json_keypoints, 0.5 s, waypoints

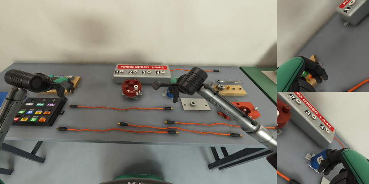R 455 -154 123, 3 -13 -99, 100 -1 3, 38, tips 15 19 124, 24 71 126, 6 74 125, -10 40 66, -22 39 60. L 454 358 117, 3 13 -99, -100 0 -3, 38, tips 15 -20 124, 24 -71 126, 6 -74 125, -10 -40 67, -21 -39 60. Base. Camera 100 3 531, 68 2 -74, 3 -100 0
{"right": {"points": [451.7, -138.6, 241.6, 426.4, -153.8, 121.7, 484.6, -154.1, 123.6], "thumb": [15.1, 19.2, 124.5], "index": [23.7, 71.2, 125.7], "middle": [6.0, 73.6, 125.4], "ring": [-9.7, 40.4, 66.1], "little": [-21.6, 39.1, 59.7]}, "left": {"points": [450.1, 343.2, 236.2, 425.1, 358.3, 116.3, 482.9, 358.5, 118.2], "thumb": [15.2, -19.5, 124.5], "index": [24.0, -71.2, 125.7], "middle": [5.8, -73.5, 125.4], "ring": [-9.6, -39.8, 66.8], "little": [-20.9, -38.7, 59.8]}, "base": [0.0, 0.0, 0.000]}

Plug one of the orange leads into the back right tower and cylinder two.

{"right": {"points": [446.9, -124.0, 176.0, 431.8, -138.9, 56.3, 470.1, -139.1, 57.7], "thumb": [15.6, 29.2, 122.5], "index": [23.2, 64.8, 124.2], "middle": [6.0, 65.5, 123.9], "ring": [-9.7, 40.4, 65.0], "little": [-21.0, 39.1, 58.7]}, "left": {"points": [441.9, 356.6, 173.1, 426.9, 371.9, 53.4, 465.6, 372.1, 54.9], "thumb": [15.7, -29.0, 122.5], "index": [23.5, -64.8, 124.2], "middle": [5.8, -65.9, 123.9], "ring": [-9.6, -39.7, 65.2], "little": [-20.9, -39.2, 58.8]}}
